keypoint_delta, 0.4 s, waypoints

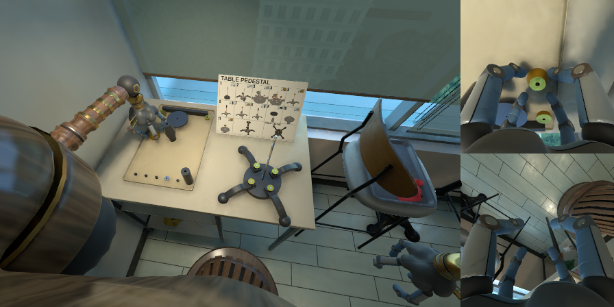R 558 768 31, 0 100 0, -95 0 31, 80, tips 0 -50 179, 50 0 179, 0 50 179, -50 0 179. L -407 793 657, 0 100 0, -83 0 -55, 66, tips 0 42 179, 43 0 179, 0 -43 179, -43 0 179. Base. Camera 1701, 0 84 55, 100 0 0

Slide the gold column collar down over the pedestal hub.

R500500500496500501504500499t500500500i500500500m500500500r500500500 L502529503501499503493500498t500500500i500500500m500500500r500500500 B500500500
